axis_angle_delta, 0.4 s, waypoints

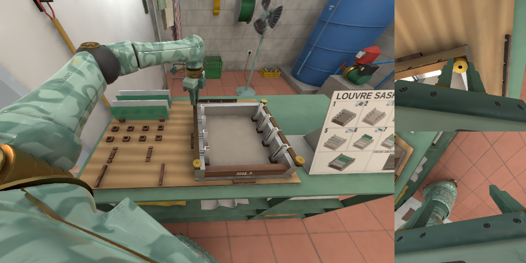R 402 -363 1058, -1 -1 -100, -1 -100 1, 110. L 621 318 877, 0 -1 -100, 100 10 0, 26. Base. Head 32 49. Camera 189 41 1243, 56 34 -75, 52 -85 0

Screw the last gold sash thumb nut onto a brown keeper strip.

right position: 0.0 0.0 0.0
left position: 0.1 0.0 -0.5; gripper: 0.0
base: 0.0 0.0 0.0
